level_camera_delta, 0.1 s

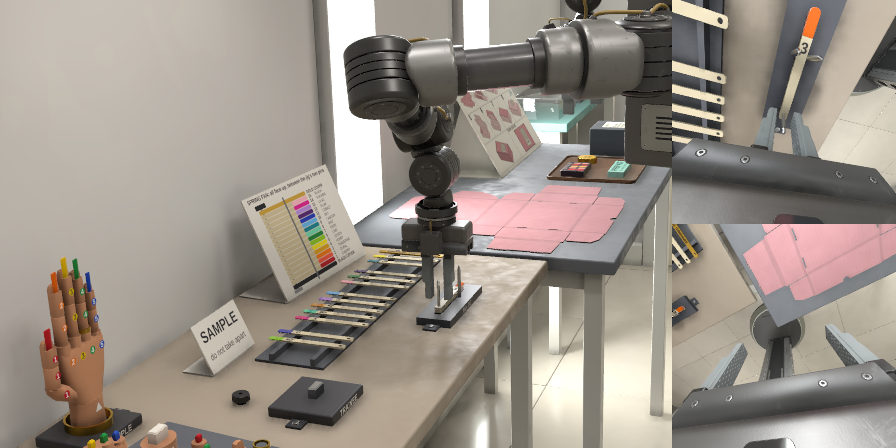R 456 369 2036, 0 100 0, 61 0 79, 110. L 140 613 1692, 0 100 0, 93 0 -37, 21. Camera 665, -2 28 96, 100 6 0

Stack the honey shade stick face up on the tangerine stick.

R500500500500500500500 L499466500500474500500
